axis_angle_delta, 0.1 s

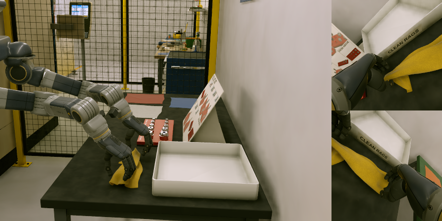R 568 -169 44, -7 0 -100, 100 1 -7, 37, tips 15 21 124, 21 73 125, 4 73 125, -13 73 121, -27 75 109. L 602 37 40, -8 1 -100, -100 -1 8, 37, tips 15 -21 124, 21 -72 126, 4 -73 125, -13 -73 122, -28 -75 109. Base. Camera 771 -1197 554, -5 96 -27, 100 6 2

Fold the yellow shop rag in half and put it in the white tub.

right position: -0.1 0.0 1.0; rotation: -0.13 -0.99 0.00 0.6; gripper: 3.6; thumb: 0.0 -0.1 0.0; index: 0.0 0.0 0.0; middle: 0.0 0.1 0.0; ring: 0.0 0.0 0.0; little: 0.0 0.0 0.0
left position: 0.0 0.1 1.3; rotation: -0.49 -0.87 -0.03 0.7; gripper: 3.6; thumb: 0.0 0.0 0.0; index: 0.0 0.0 0.0; middle: 0.0 0.0 0.0; ring: 0.0 0.0 0.0; little: 0.0 0.0 0.0
base: 0.0 0.0 0.0
